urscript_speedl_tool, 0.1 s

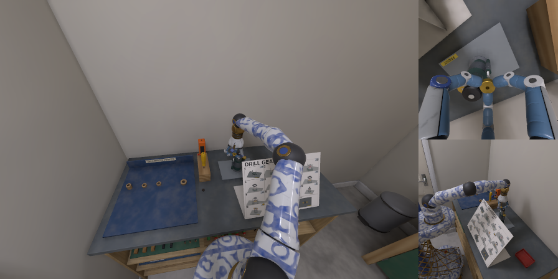R 157 617 635, 0 100 0, -61 0 79, 21, tips 0 -20 132, 15 9 132, -15 8 132. Base. Camera 753, 0 61 79, 100 0 0

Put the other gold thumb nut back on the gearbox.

speedl(in_tool([-0.003, 0.005, 0.017, 0.00, 0.00, 0.00]), a=5)
rq_move(245)
set_thumb([0.000, 0.000, 0.000])
set_index([0.000, 0.000, 0.000])
set_middle([0.000, 0.000, 0.000])
set_base([0.000, 0.000, 0.00])
